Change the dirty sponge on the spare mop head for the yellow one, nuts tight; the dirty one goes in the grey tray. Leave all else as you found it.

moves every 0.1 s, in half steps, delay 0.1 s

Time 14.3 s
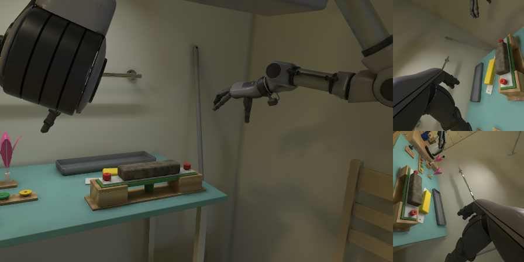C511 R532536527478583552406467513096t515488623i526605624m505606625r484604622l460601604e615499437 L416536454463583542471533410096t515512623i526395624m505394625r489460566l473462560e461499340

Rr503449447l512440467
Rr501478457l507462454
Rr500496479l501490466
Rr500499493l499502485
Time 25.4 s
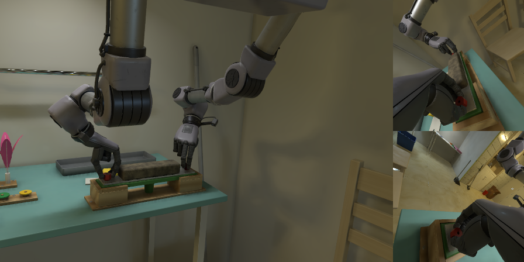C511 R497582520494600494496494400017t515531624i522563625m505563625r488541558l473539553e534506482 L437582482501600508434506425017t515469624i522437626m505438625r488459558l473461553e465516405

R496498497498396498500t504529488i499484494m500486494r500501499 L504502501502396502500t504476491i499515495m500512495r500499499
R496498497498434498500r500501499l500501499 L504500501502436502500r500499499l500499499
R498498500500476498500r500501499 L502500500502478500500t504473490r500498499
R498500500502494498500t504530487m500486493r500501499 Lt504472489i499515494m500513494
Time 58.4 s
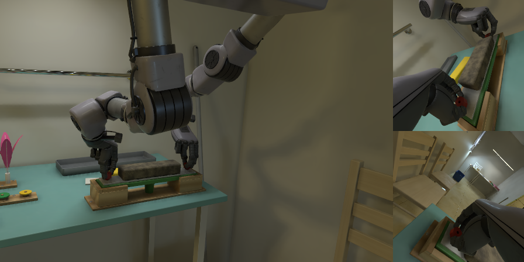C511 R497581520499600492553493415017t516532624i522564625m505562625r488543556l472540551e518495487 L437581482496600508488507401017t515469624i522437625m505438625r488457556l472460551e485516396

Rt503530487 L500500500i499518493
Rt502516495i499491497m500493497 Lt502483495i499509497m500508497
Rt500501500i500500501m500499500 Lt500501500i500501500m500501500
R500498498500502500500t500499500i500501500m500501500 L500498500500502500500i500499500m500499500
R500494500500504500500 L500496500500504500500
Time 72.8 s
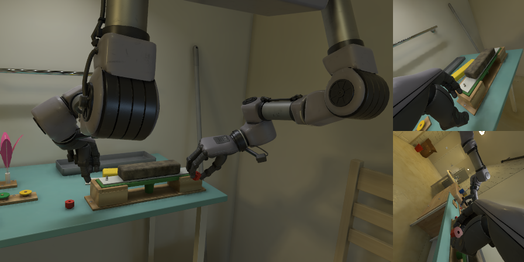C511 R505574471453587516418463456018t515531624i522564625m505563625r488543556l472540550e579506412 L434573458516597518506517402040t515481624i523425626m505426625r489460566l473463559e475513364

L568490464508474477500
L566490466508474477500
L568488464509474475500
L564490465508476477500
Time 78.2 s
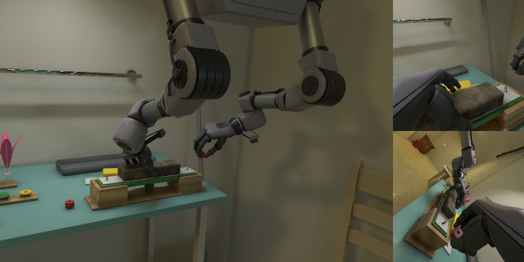C511 R510574528453587516418463457018t515530624i522564625m505563625r488543556l472540550e583506468 L467580501536585539547519414071t515494625i525408626m505409625r485409621l462405607e501501407

Lt500496500i500503500m500505500r500505500l501504502
Li500503500m500505500r500505500l502507503
Lt500497500i500503500m500505500r500505500l502509502
Lt500496500i500503500m500505500r500505500l501502501
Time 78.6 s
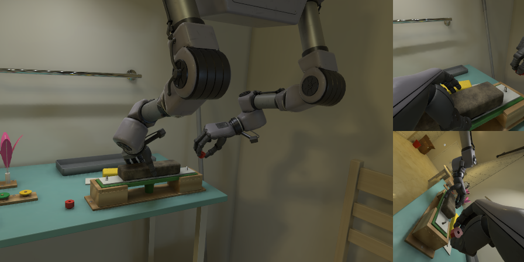C511 R510574528453587516418463457018t515530624i522564625m505563625r488543556l472540550e583506468 L467580501536585538547519414062t515490625i524412626m505415625r486416621l463410609e501501407

Li500503500m500505500r500505500l500501500
Lt500501500i500503500m500505500r500505500l501503500
Li500503500m500505500r500505500l501506500
Li500503500m500500499r500505500l501504500
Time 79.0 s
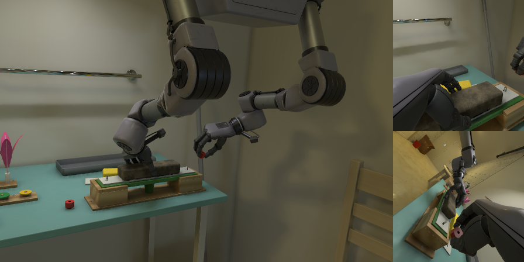C511 R510574528453587516418463457018t515530624i522564625m505563625r488543556l472540550e583506468 L467580501536585539547519414056t515489625i524416626m505421626r486422621l464415610e502501407

Li500504500m500499500r500505500l501504500
Li500504500r500505500l501505500
Li500504500r500499500
Li500505500l501504500
Li500501500r500501500l501504500
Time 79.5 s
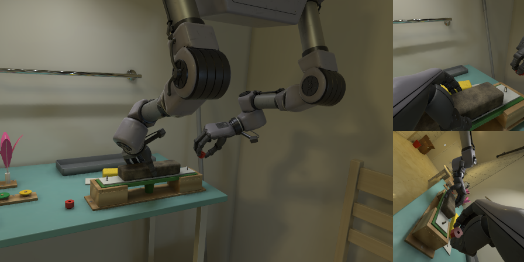C511 R510573528453587516418463457018t515530624i522564625m505563625r488543556l472540550e583506468 L467580501536585539547519414056t515491625i523420626m505420626r487425622l465422609e501501407

Lt500492499i500504499m500502499r500501500
L500498500t501484499i499507499m500504499r500502500
L500488500t501480498i499510499m500505499r500503499
L500474500t501482498
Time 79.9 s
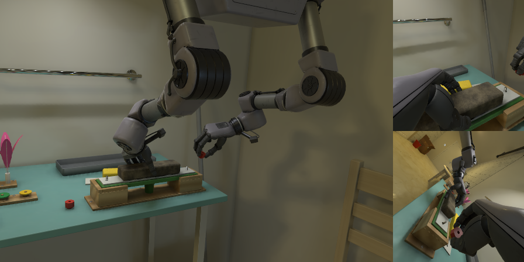C511 R510574528453587516418463457018t515530624i522564625m505563625r488543556l472540550e583506468 L467580501536585538547519414051t515488624i523421625m505422625r487425622l466426609e502501407

L500466500t501481497i499513498m500506499r500504499l501503500
L500464500i499514498m500507499
Rt502518494m500493498 L500466500t502482497l501504500
L500472500t502482497
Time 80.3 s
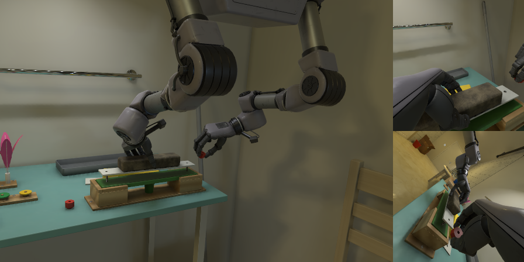C511 R510573528453587516418463457018t515530624i522564625m505563625r488543556l472540550e583506468 L467573501536585538547519414046t514485624i523424625m505426625r487427621l467428609e504500406

L500482500
hold
hold
Lt503483498r500502500
L497500504t503481497i499513497m500506499l500502500
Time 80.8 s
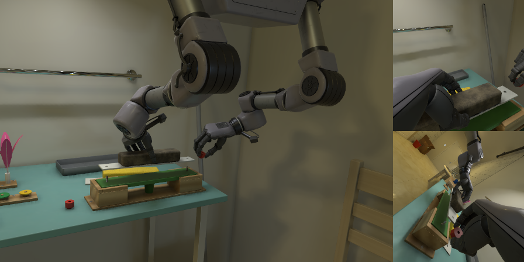C511 R510574528453587516418463457018t514531624i522564625m505563625r488543556l472540550e583506468 L467570501536585538547519414043t514484624i523425625m505427625r487428621l467430609e506498405

L487502516
L475504534
L459508555500498500500
L446508571
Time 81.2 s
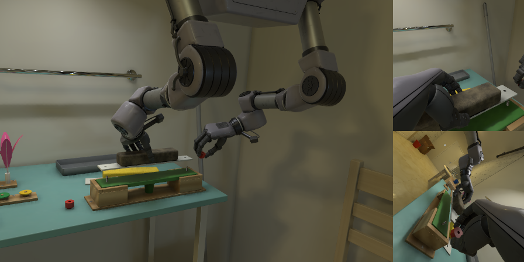C511 R510574527453587516418463457018t514531624i522564625m505563625r488543556l472540550e583506468 L464570505536585539547519414041t515484624i523426625m505428625r487430621l467431609e503501408

L438510580500498500500i499511498m500504499r500502500
L438510580500498500500
L437510584500498500500
L437508586500498500500
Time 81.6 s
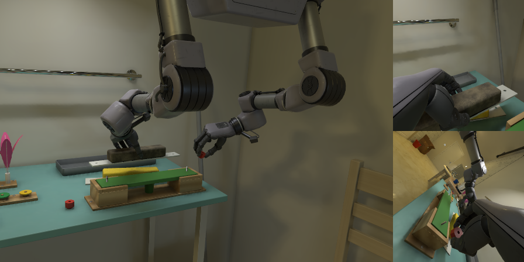C511 R510573528453587516418463457018t514531624i522564625m505563625r488543556l472540550e583506468 L452573521536585539548519415041t515483624i523426625m505428625r487430621l467432609e493511421

L438510582500496500500
L436510581
L436510581500498500500
L438510582500498500500
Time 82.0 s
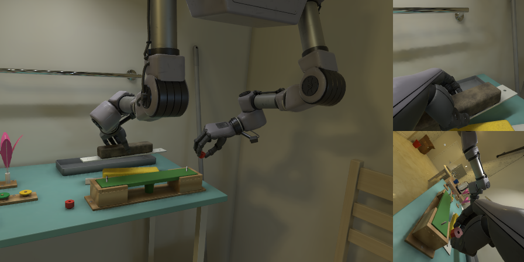C511 R510573528453587516418463457018t514531624i522564625m505563625r488543556l472540550e583506468 L438575539536584540550519416041t515483624i523426625m505428625r487430621l467432609e480517439

L440514578
L443520577500498500500
L446534569
L454548558500498502500
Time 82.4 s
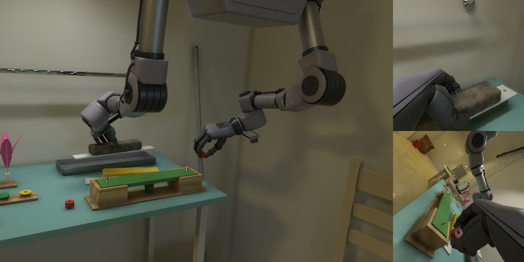C511 R510574528453587516418463457018t514531624i522564625m505563625r488543556l472540550e583506468 L425579557536584540551518416041t515483624i523426625m505428625r487430621l467432609e467517457

L465556542
L476558530
L487550516
L495538505
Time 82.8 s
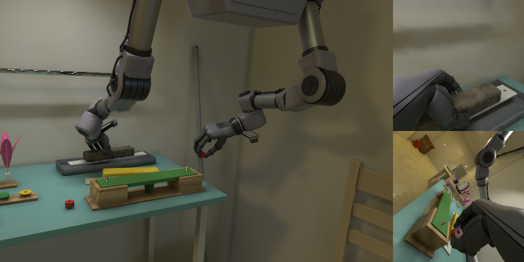C511 R510573528453587516418463457018t514531624i522564625m505563625r488543556l472540550e583506468 L417590567535584541551519416041t515483624i523426625m505428625r487430621l467432609e454511474

L500522498
hold
hold
hold
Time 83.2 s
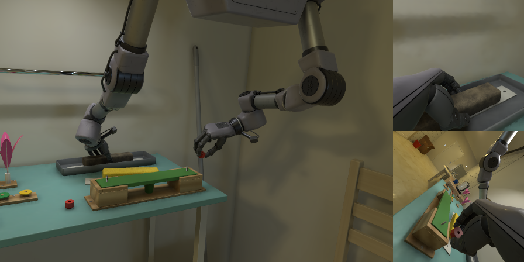C511 R510574528453587516418463457018t514531624i522564625m505563625r488543556l472540550e583506468 L416595567535584541552519416041t515483624i523426625m505428625r487430621l467432609e450508479

Lt502486498i500509499m500503500
Lt501495500i500503500m500501500r500501500
Rm500492497 Lt500501500i500499500m500499500r500499500
Ll500499500
Li500499500m500499500r500498500l500498500
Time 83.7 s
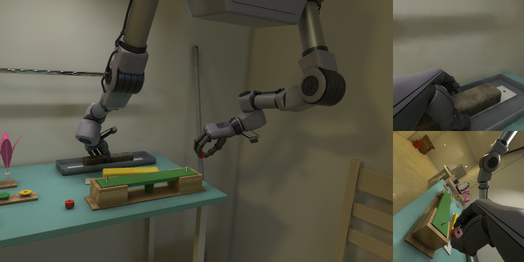C511 R510574528453587516418463457018t514531624i522564625m505563625r488543556l472540550e583506468 L416595567535585540552519416045t515486624i523425625m505427625r487430621l467432609e450508479

Lt500499500i500499500m500499500
Lt500501500i500497500m500497500r500497500l499496500
Lt500505500i501493500m500491500r499492500l498492500
Lt500507500i501491500m500489500r499488500l497488500
Lt500505500i501494500m500492500r499490500l498488500
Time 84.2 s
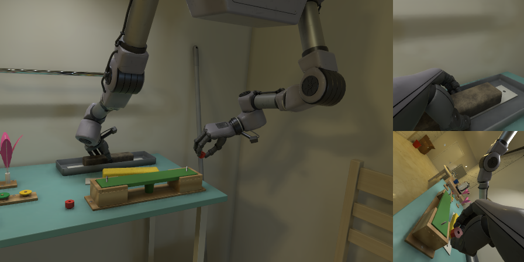C511 R510574528453587516418463457018t514531624i522564625m505563625r488543556l472540550e583506468 L416595567535585540552519416052t515488624i523421626m505423625r487425621l466426610e450509479

Lt500501500i500498500
hold
L500498500t500498500
L500482500
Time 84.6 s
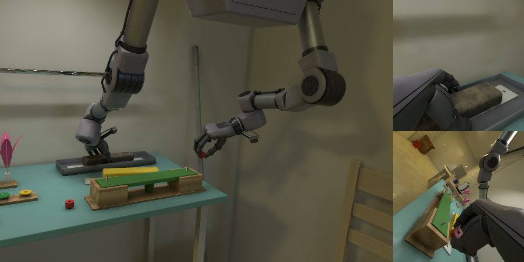C511 R510574528453587516418463457018t514531624i522564625m505563625r488543556l472540550e583506468 L416595567535585540552519416062t515492624i524415626m505415625r486416621l464415610e450508479

L500460500
L505440497
L508428491500502500500
L527448466500508500500
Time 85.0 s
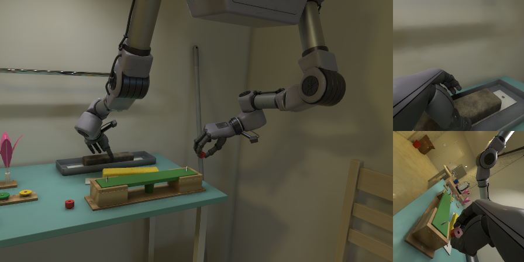C511 R510574528453587516418463457018t514531624i522564625m505563625r488543556l472540550e583506468 L416587567535585540551519416061t515491624i524415626m505415625r486415621l464415610e455512473

L548478442500514498500
L563500426500518498500
L566508423502520498500
L564510421502520498500
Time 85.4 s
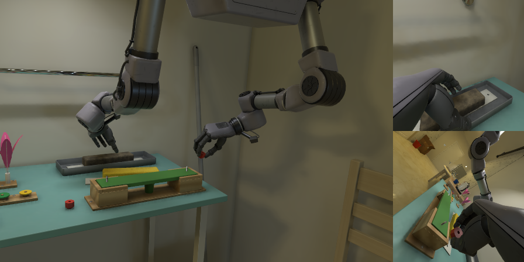C511 R510574527453587516418463457018t514531624i522564625m505563625r488543556l472540550e583506468 L425580557538585537544518412061t515491624i524415626m505415625r486415621l464415610e464516458

L561512424500518498500
L561512428500518498500
L555510433500518498500
L543508447500514498500
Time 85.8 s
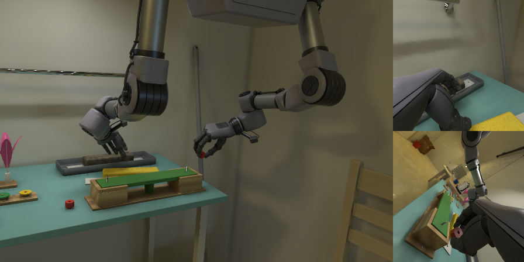C511 R510574528453587516418463457018t514531624i522564625m505563625r488543556l472540550e583506468 L439583540543584532532519407061t515491624i524415626m505415625r486415621l464415610e471517443

L529506465500508498500
L513502484500504498500
hold
hold
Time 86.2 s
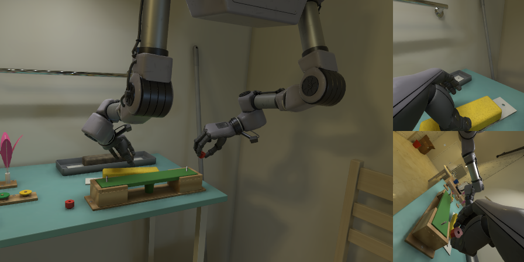C511 R510574528453587516418463457018t514531624i522564625m505563625r488543556l472540550e583506468 L446584531546584529525519405061t515491624i524415626m505415625r486415621l464415610e473516436

L500500500
L500504500t500502500i500498500m500498500r500498500l500498500
L500516498t500504500i500497500m500497500r500496500
L500530498l500498500
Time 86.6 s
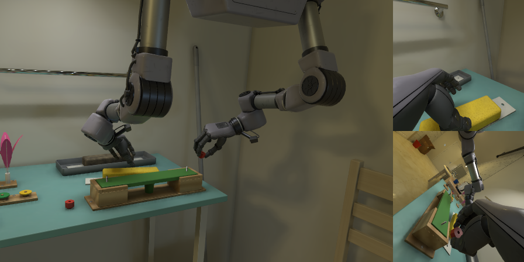C511 R510574528453587516418463457018t514531624i522564625m505563625r488543556l472540550e583506468 L446584531547584529525519405062t515491624i524415626m505415625r486415621l464414610e473516436

L502540498l500499500
L500544500i500499500
L500540502
L500532500
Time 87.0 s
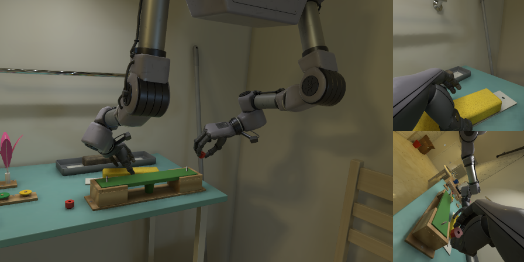C511 R510574528453587516418463457018t514531624i522564625m505563625r488543556l472540550e583506468 L446592531547584529525519405068t515495624i524412626m505412625r486412621l463412609e471517439

L500518500
hold
Rt503517495m500491496
L500500500
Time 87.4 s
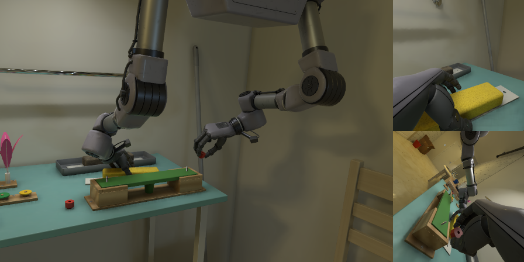C511 R510573528453587516418463457018t514531624i522564625m505563625r488543556l472540550e583506468 L446596531547584529525519405068t515495624i524412626m505412625r486412621l463412609e469517441

Lt500498500i500501500m500502500r500502500l500501500
Lt500495500i500504500m500505500r500505500l501505500
Lr500505500
Lt500495500i500504500m500505500r500505500l501504500
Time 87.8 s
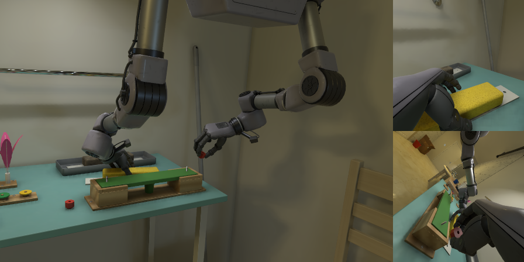C511 R510574528453587516418463457018t515530624i522564625m505562625r488543556l472540550e583506468 L446597531547584529525519405064t515493624i524413626m505414625r486414621l464414610e469517441

Lt500496500i500505500m500505500r500505500l501504500
Lt500496500m500505500r500505500l501505500
Rt501518495m500493497 Lt500501500i500501500m500505500r500505500
Lt500499500m500499500r500504500l501504500
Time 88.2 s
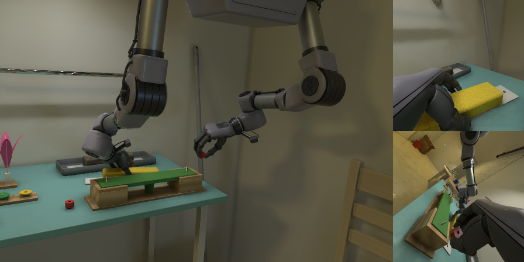C511 R510574528453587516418463457018t515530624i522564625m505562625r488543556l472540550e583506468 L446597531547584529525519405055t515489624i524418626m505420625r486420621l465420610e469517441

Lt501491500i500504500m500501500
Lt501483498i499507499m500502499
Lt501480497i499510499m500505499r500502500
Lt501483497r500503500
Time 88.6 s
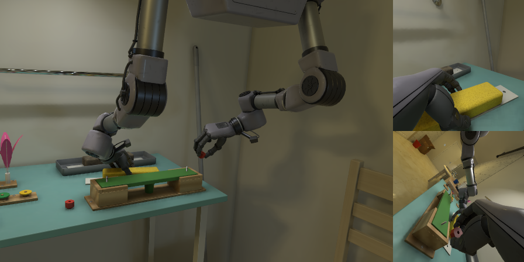C511 R510574528453587516418463457018t515530624i522564625m505563625r488543556l472540550e583506468 L446597531547584529525519405053t515487625i524419626m505421625r487423621l466424610e469517441

L500496500t501482497i499512498m500508499r500504500l501502500
L500480498502498500500i499513498l501503500
L503460494t502482497m500507499r500504499
L506440491500498500500r500504499
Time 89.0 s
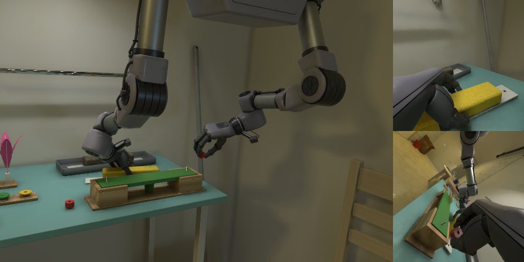C511 R510573528453587516418463457018t515530624i522564625m505563625r488543556l472540550e583506468 L446595531546584530526519405047t514484624i523421625m505423625r487425622l466426610e470517440

L508424489500496500500
L511420484500494500500
L517422475500494500500
L528442459500492502500
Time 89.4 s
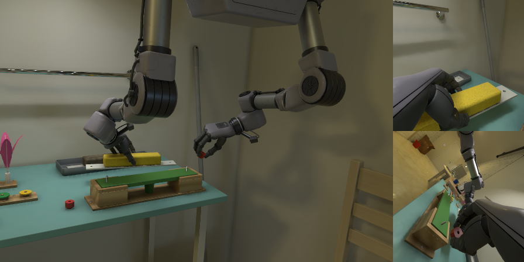C511 R510573528453587516418463457018t515530624i522564625m505563625r488543556l472540550e583506468 L448580528545584531528519406044t514483624i523423625m505425625r487427621l466427610e477515431

L541464443500488502500
L550484432500484500500
L550500430500484500500
L548504430500484500500t502482497i499511499m500506499l500502500
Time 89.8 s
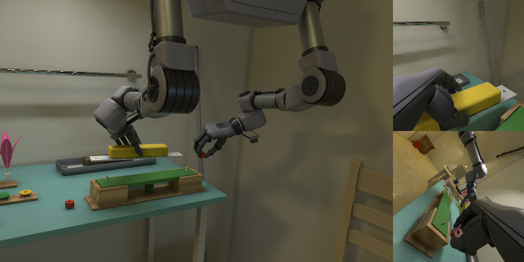C511 R510574527453587516418463457018t515530624i522564625m505563625r488543556l472540550e583506468 L456571517541585534536519409044t514483624i523423625m505425625r487427621l466427610e490510417

L545504435500486500500
L537504446500490500500
L526502462500492500500
L512500482
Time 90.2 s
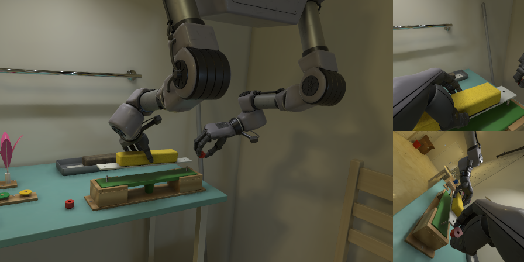C511 R510574527453587516418463457018t515530624i522564625m505563625r488543556l472540550e583506468 L465572503537585538546519413043t514483624i523424625m505426625r487428621l467429610e502501406

hold
hold
hold
hold
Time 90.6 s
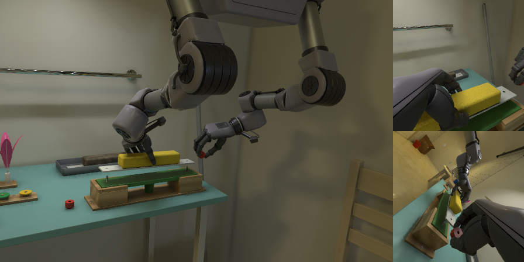C511 R510573528453587516418463457018t515530624i522564625m505563625r488543556l472540550e583506468 L467572501536585539547519414043t514482624i523424625m505426625r487428621l467429610e504499405

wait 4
L500510500
L500518500498502500500
Rt501518494 L500514500
L502506500500502500500
